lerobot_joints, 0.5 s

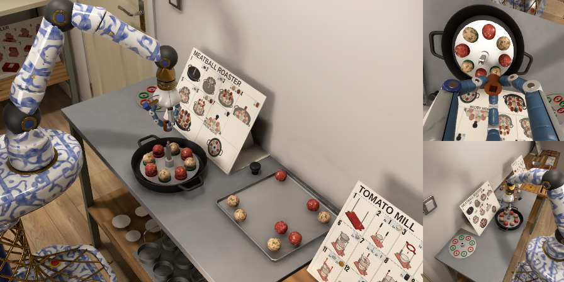R joints -3 26 -32 101 17 59 -109, 476 -165 169, -2 2 -100, 28 96 2, 23, tips 0 -20 144, 16 10 144, -16 9 144. Torso joints 515. Base. Camera -270 -1454 1235, 46 64 -61, 81 -58 0
{"j1.pos": -3.1, "j2.pos": 25.8, "j3.pos": -32.3, "j4.pos": 101.3, "j5.pos": 16.5, "j6.pos": 58.9, "j7.pos": -109.1, "grip.pos": 16, "thumb_x.pos": 0.0, "thumb_y.pos": -20.3, "thumb_z.pos": 144.4, "index_x.pos": 16.5, "index_y.pos": 10.0, "index_z.pos": 144.3, "middle_x.pos": -16.2, "middle_y.pos": 9.4, "middle_z.pos": 143.9, "t1.pos": 514.7, "forward.pos": 0.0, "left.pos": 0.0, "turn_left.pos": 0.0}

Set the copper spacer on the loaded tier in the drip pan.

{"j1.pos": 0.4, "j2.pos": 27.2, "j3.pos": -32.5, "j4.pos": 98.6, "j5.pos": 16.8, "j6.pos": 60.3, "j7.pos": -112.3, "grip.pos": 6, "thumb_x.pos": 0.0, "thumb_y.pos": 3.0, "thumb_z.pos": 131.1, "index_x.pos": -12.4, "index_y.pos": -7.1, "index_z.pos": 122.8, "middle_x.pos": 11.8, "middle_y.pos": -6.7, "middle_z.pos": 123.4, "t1.pos": 514.7, "forward.pos": 0.0, "left.pos": 0.0, "turn_left.pos": 0.0}
